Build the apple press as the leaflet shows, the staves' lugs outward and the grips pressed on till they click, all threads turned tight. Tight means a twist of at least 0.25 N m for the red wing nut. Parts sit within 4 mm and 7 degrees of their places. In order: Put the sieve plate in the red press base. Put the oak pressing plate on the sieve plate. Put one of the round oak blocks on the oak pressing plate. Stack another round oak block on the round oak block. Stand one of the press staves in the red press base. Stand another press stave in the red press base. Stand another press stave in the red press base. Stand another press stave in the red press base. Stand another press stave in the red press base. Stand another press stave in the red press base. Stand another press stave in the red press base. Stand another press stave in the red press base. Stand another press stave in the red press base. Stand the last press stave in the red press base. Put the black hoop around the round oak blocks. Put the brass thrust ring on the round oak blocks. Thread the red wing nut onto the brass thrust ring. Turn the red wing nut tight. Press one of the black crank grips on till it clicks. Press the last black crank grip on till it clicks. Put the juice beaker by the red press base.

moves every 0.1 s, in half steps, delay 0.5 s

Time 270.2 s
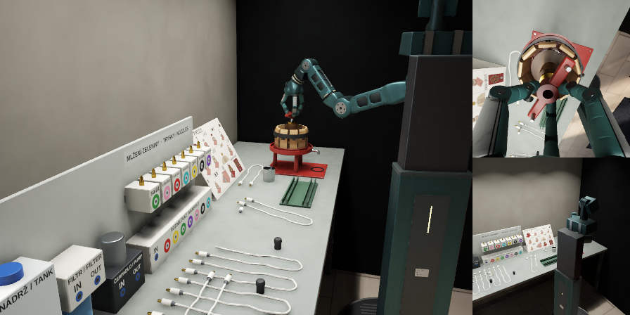C517 R569586727499600504584502446028t500470652i517510652m485509652e620571679

Rt500487497
R501498497t500493498
Rt500496499
Rt500497499i502501499
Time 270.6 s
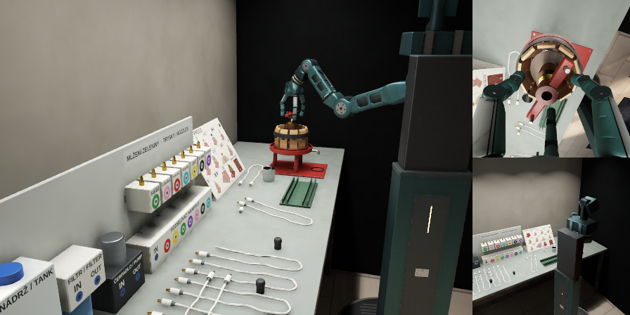C517 R569587727500600503584502446127t500425655i560534657m438536657e620571679

R498500496499498498500t500498499
R493498479496486500500t500501500
R488496457494474501500
R484496437496468500500
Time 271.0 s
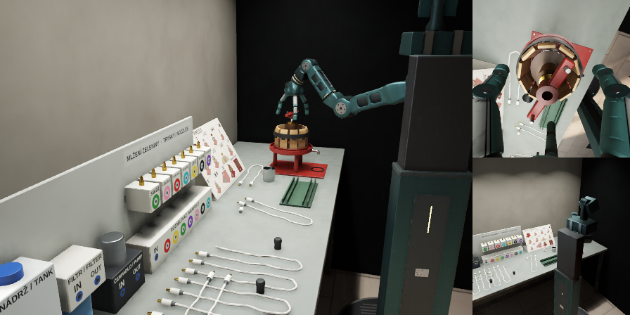C517 R569586727500600504584502446148t500416653i572541653m428542652e620571679

R478498424497468499500
R473500422499468498500
R467500427500470500500
R448500444498482501500
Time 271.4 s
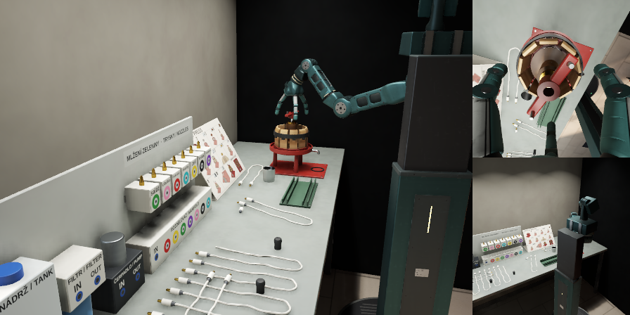C517 R568586723500600501589501454148t500415652i573542652m428542652e619571678

R430500469
R422500501
R426500530500500500500
R442500557
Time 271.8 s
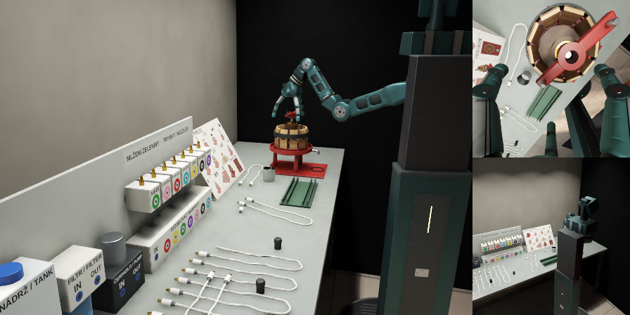C517 R561586706500600501597500477148t500415653i573542652m428542652e616575672

R467500575
R501502584
R532500580
R559500562
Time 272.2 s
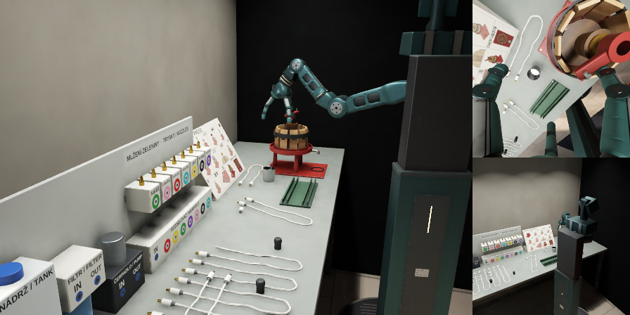C517 R548586706501600500597499477148t500415653i573542652m428542652e609565670

R576500535
R581502502i503502499
R575502472
R556502443
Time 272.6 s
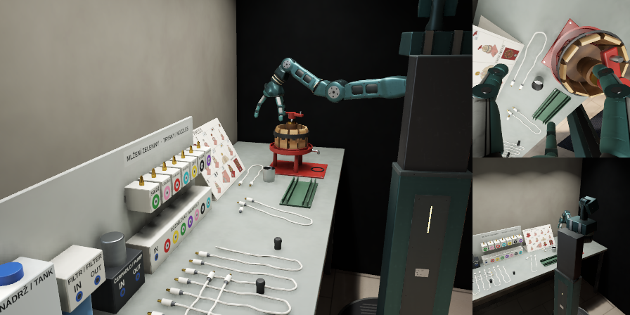C517 R546586721501600499597499477148t500415653i571541653m428542652e610552677

R533502425
R501502417
R471500423
R442500442
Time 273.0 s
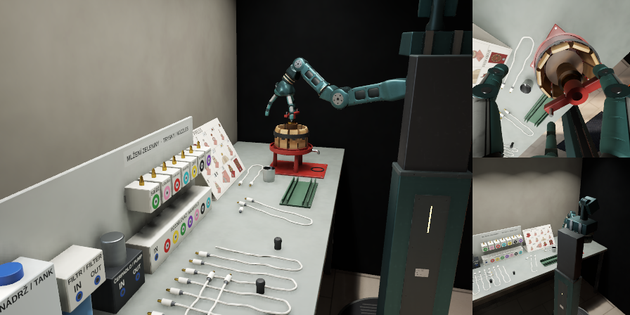C517 R561587723499600500597501478148t500416653i573542653m428542652e618566680

R425502467i498499501
R419502500i497498501
R424500530
R443500559i497498501
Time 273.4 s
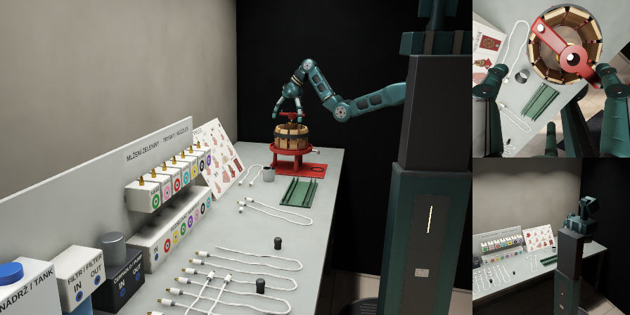C517 R562587706500600500597500477148t500416653i576544651m428542652e616575673

R467500575i498499501
R502502582
R531502578
R559502562
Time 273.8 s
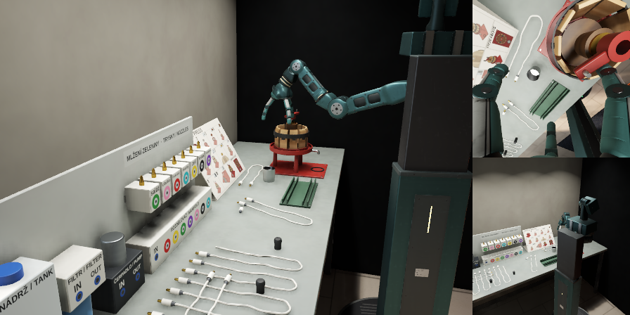C517 R548587706501600500597499477148t500416653i574543652m428542652e609566670

R574500536i503502499
R581502502
R577502471i503502499
R558502443i503502499
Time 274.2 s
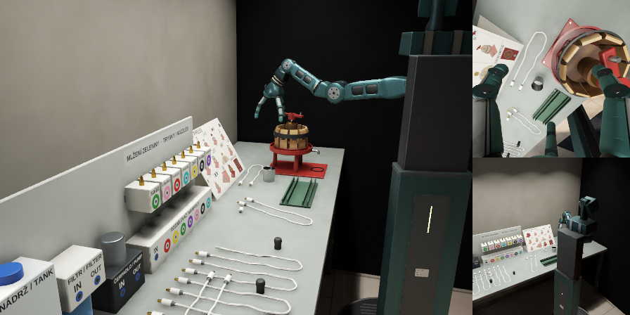C517 R546588720501600500597499477148t500416653i570541654m428542652e610553677

R533502425
R499502418i502501499
R471502423
R442500442i499499500
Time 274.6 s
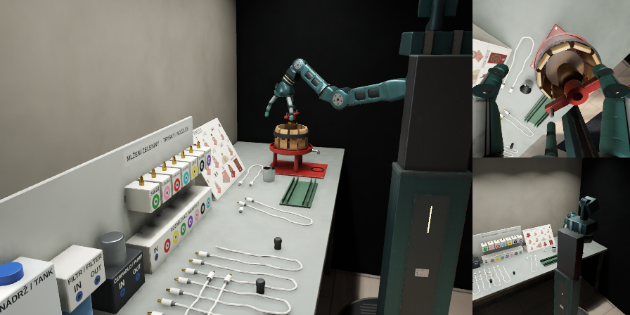C517 R561588723499600500597501478148t500416653i572542653m428542652e618567680

R425500467
R419500500i496498501
R424502530
R442502558i497498501
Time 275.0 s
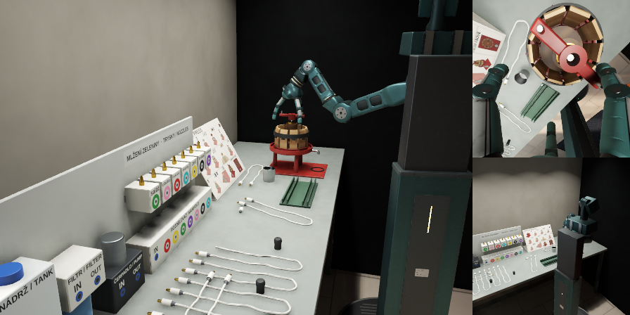C517 R563588708499600500597501477148t500416653i576544651m428542652e617576672

R467500575
R502500582
R529500577
R542502558i502501500
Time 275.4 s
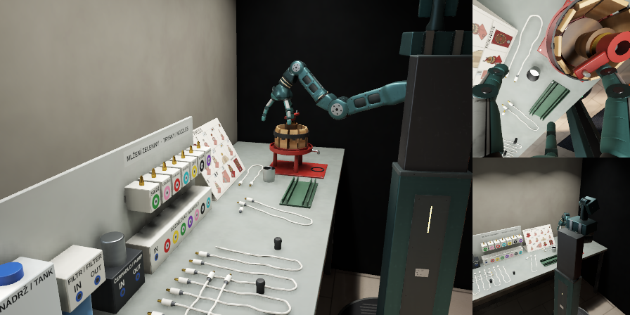C517 R548589706501600500597499477148t500416653i574543652m428542652e610567670

R542500537i503502499
R526502515i503502499
Ri503502499
R502500499
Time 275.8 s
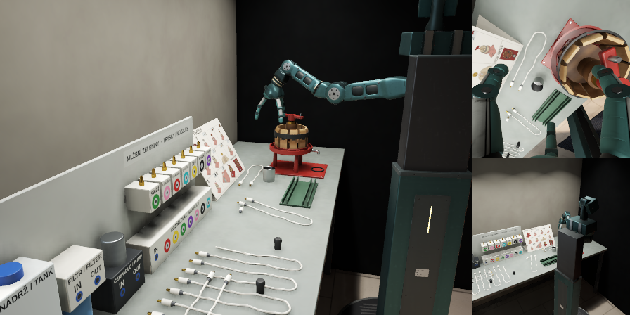C517 R547589722500600500597499477148t500416653i570541653m428542652e610553677

hold
Ri502501499
hold
hold
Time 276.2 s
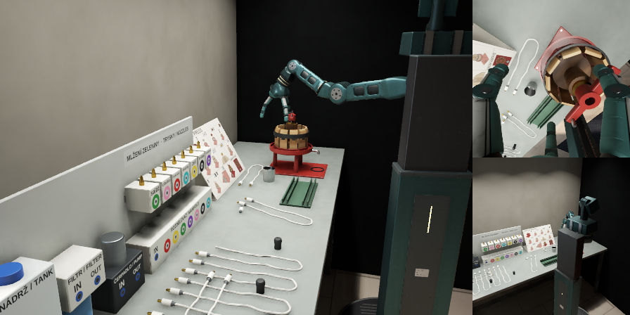C517 R551589725500600500597500478148t500416653i572542653m428542652e614556680

hold
R524500501
R548500499
R564500486
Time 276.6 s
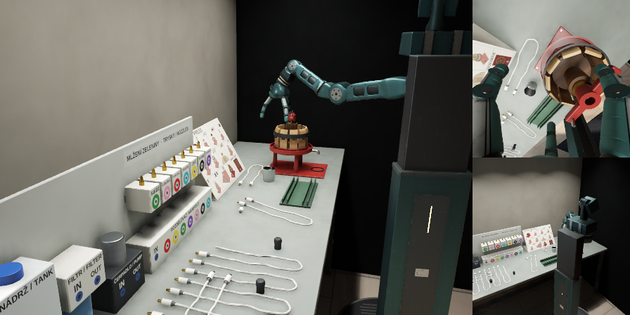C517 R551589725500600500597500478148t500416653i573542653m428542652e614556680

R563500464
R550502444
R528502429
R497500423i499500500
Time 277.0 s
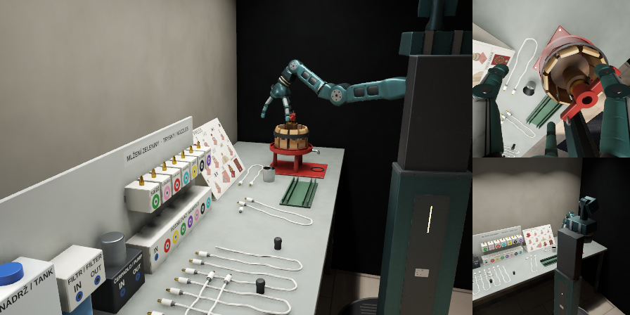C517 R556589725500600500597500477148t500416653i574542652m428542652e616561680

R474500429
R450500443i498499501
R434500463
R424500491i497498502
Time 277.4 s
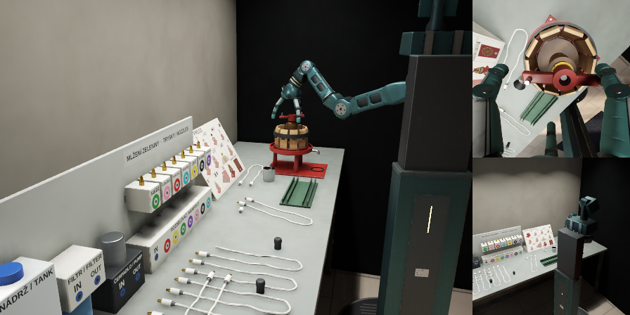C517 R566589716499600500597501478148t500416653i575543652m428542652e619575676

R425502517i496498502
R436502545
R454502561
R484502574
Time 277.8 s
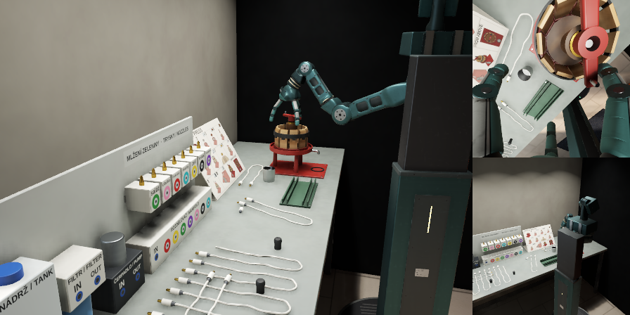C517 R556589703500600500597500477148t500416653i575543651m428542652e614575670

R508502575
R536500569
R556500554i502501499
R570502531i504502498
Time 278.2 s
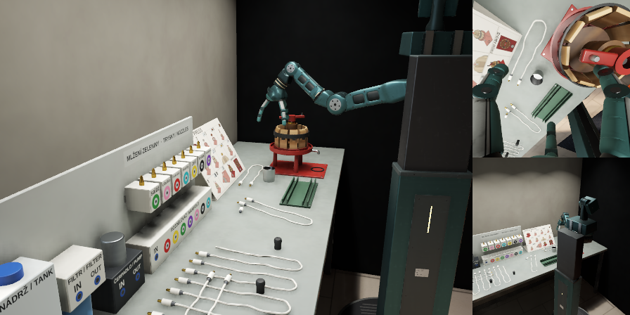C517 R544590710501600500597499477148t500416653i571541653m428542652e609561672

R576504504
R571502474i504502498
R559502451i504502498
R537500434
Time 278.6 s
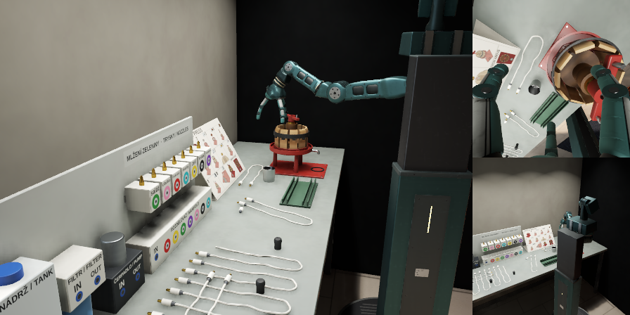C517 R550590724500600500597500477148t500416653i570540654m428542652e613556679

R514500426
R490500430
R473502442
R466500460i499499501
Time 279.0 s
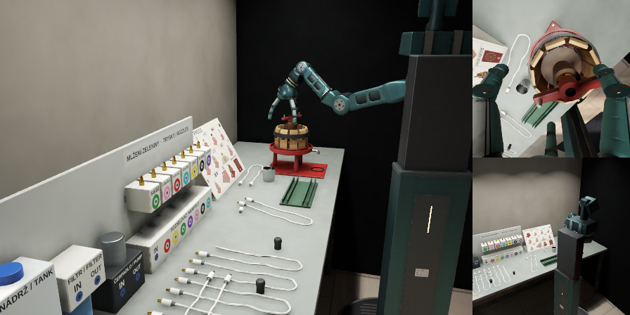C517 R564590721499600500597501477148t500416653i573542652m428542652e619571678

R465500474i497498502
R468500486
R472500490i496498502
R474500496i496498502
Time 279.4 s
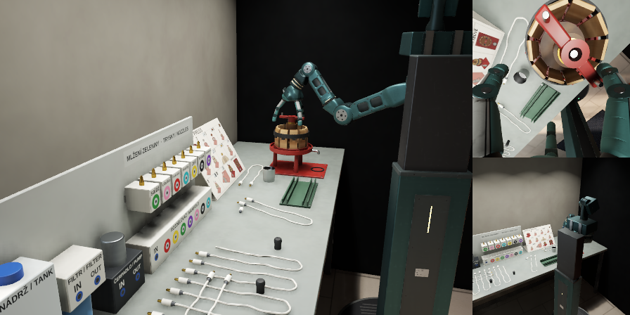C517 R563591706500600500597500477148t500416653i576544651m428542652e618578672

R480500500i495497502
R485500500i493496503
hold
Ri491495504
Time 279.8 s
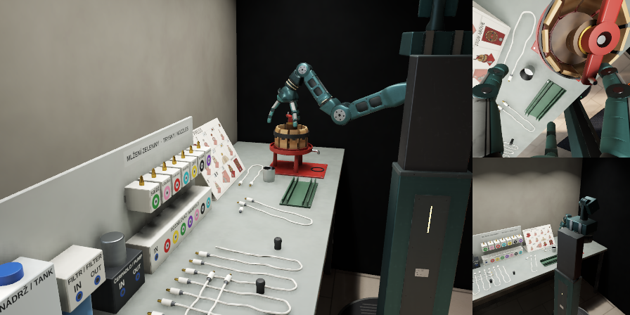C517 R557591703500600500597500477148t500416653i577544651m428542652e614576669

Ri490494504
R489500500i489494504
R483500501i488493505
R477500501
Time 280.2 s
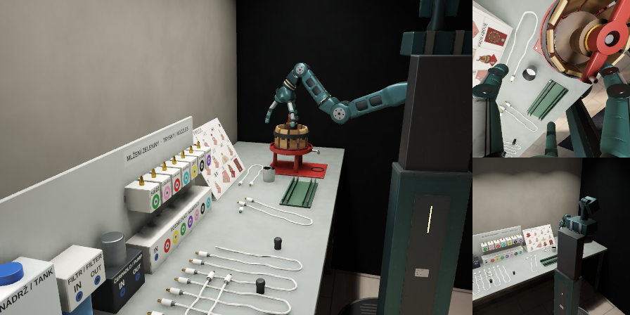C517 R556591703500600500597499475148t500416653i578545650m428542652e613575668

R473500503i488493505
R473500503i486492506
R476500504i485491506
Ri484491506
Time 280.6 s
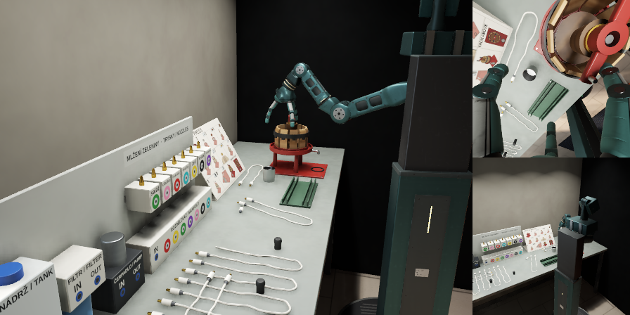C517 R556591703500600500597499475148t500416653i577544651m428542652e613575668

Ri482490507
Ri481489507
R481500502i481489507
R492500501i480488507
